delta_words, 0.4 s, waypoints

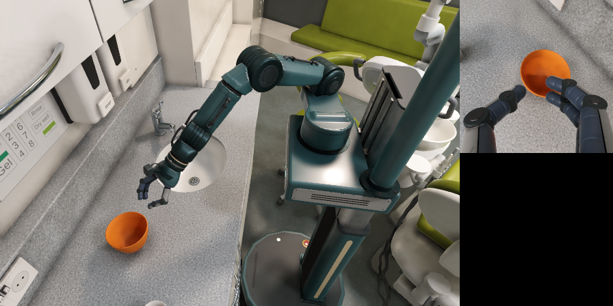R -228 627 451, -61 68 -40, -68 -19 71, 20, tips 0 -18 121, 10 17 122, -10 17 122. Camera 834, 0 70 71, 100 0 0

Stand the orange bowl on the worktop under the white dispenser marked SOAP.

R left 12 down 80 near 32 tipnear 2 ccw 7 tipleft 3 open 7t500497501i500504501m500504501
